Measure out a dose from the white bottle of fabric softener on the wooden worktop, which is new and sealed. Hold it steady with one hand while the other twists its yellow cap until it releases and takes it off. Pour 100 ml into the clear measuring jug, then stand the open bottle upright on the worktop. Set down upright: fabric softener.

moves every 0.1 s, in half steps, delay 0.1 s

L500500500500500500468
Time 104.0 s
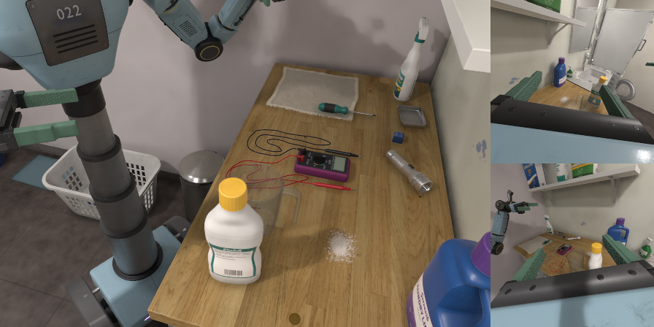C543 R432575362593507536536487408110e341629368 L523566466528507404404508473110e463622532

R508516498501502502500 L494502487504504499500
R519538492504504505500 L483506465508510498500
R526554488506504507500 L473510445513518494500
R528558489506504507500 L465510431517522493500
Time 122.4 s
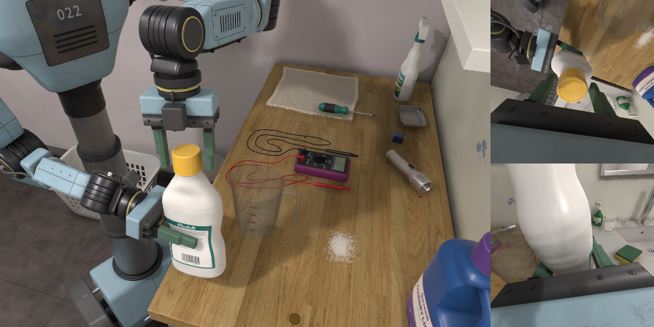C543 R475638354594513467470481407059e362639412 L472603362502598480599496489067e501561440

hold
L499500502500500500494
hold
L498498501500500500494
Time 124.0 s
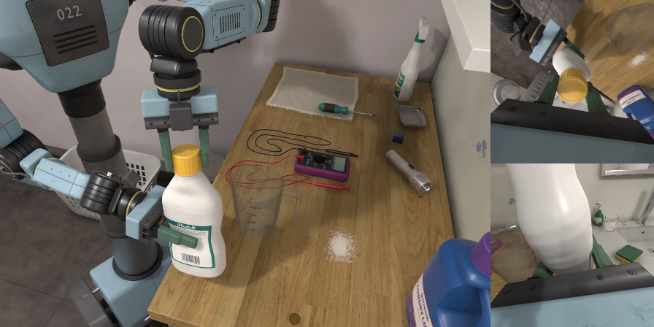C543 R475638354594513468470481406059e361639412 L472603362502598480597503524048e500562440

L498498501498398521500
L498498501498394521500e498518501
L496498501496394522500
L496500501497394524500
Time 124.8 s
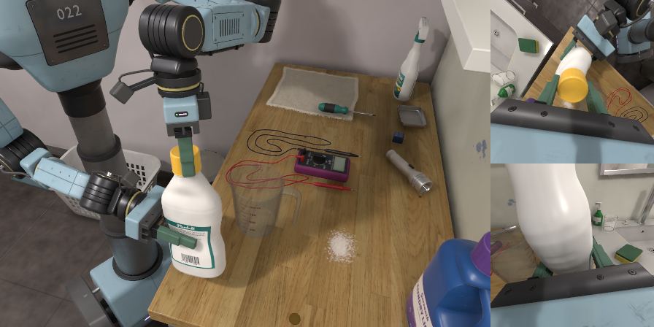C543 R475638354593513467470482406059e361639412 L472603362502598480471520594048e500567440

L496496499497394524500
L497496497497394524500
L497498497497394524500
L498498499494394523500e496522499
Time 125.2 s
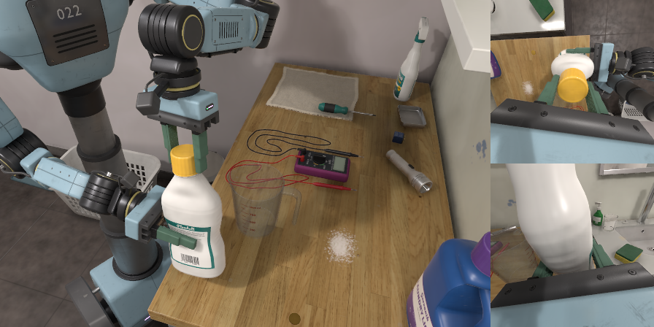C543 R475638353593513467469483406059e362639412 L472603363502598481410510542048e499569439

L498496499494394523500
L498496499496394522500e498508501
L497496497496394522500e500498500
L499498496496394522500
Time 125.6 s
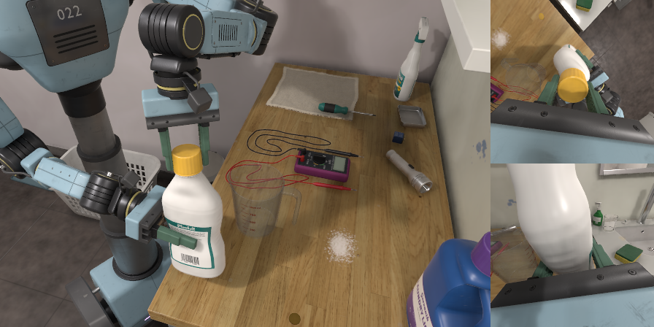C543 R475638353593513467470482406059e362639413 L472603363502598480407494463048e498573438

L499498498496394522500e500500500
L499496498496394520500e503494503
L499496498496394520500
L499498498496394522500e503498503
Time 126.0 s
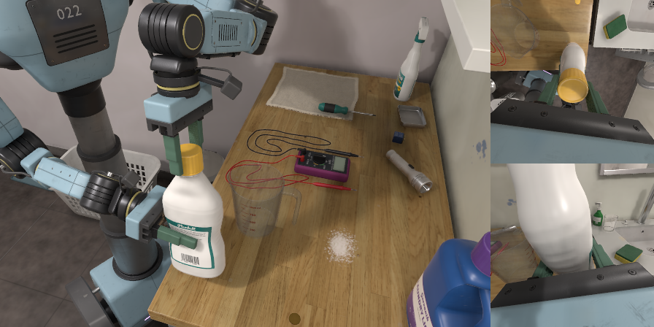C543 R475638354593513467470482407059e362639412 L472602363502598481465482408048e498572438

L499498498496396520500
L500496500497408518500e501502502
L498496501496424516500
L498494501497444511500
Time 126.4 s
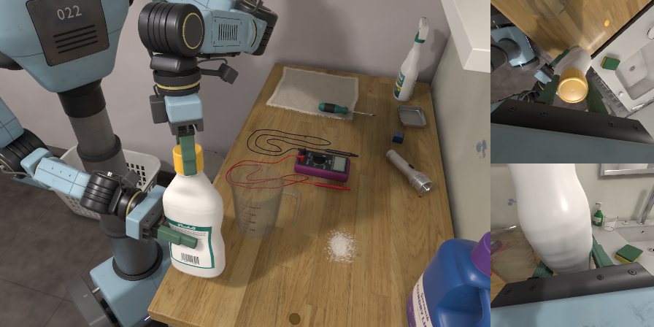C543 R475638354594513467470481407059e362639412 L472602362502598480538481410048e497573438

L499492502500464508500
L499494502501482504500
hold
hold
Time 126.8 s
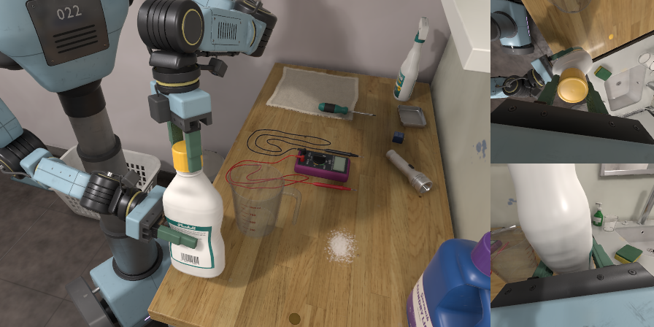C543 R475638354594513467470481407059e361639412 L472601362502598480559483421048e497573438

hold
hold
L499478504
L499456511
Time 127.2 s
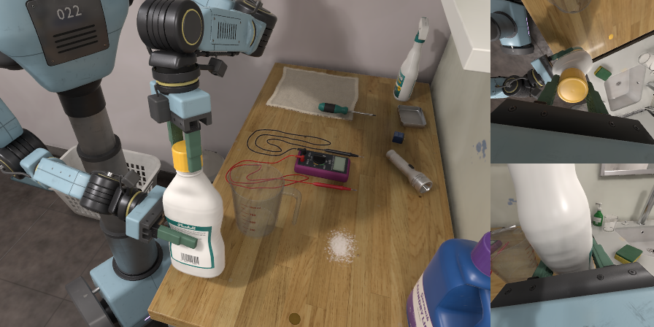C543 R475638354594513467470481407059e361639412 L472601363502598480559483421048e497573438

L503438518500502500500e518442511
L514434525499506498500e525424520
L543472533503516495500e529458535
R502496499 L570522537506526492500e533500548
